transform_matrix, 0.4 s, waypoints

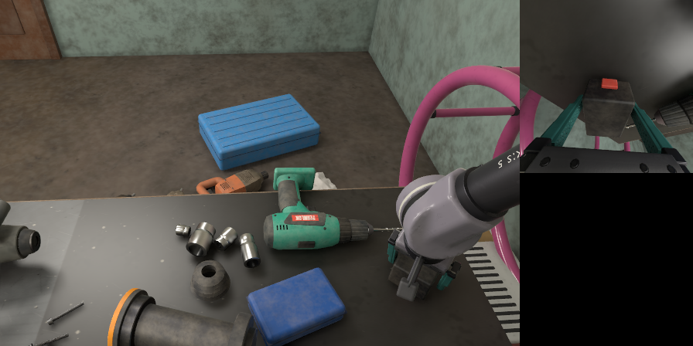R 282 -466 843, -28 25 -93, -67 -75 0, 80. Camera 680 -782 1459, -74 6 -68, 7 100 1
matrix: 0.692 -0.665 -0.281 0.282 -0.616 -0.747 0.251 -0.466 -0.376 0.000 -0.927 0.843; gripper: 0.080

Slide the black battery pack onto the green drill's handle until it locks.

matrix: 0.692 -0.666 -0.279 0.282 -0.617 -0.746 0.251 -0.466 -0.376 -0.002 -0.927 0.843; gripper: 0.040
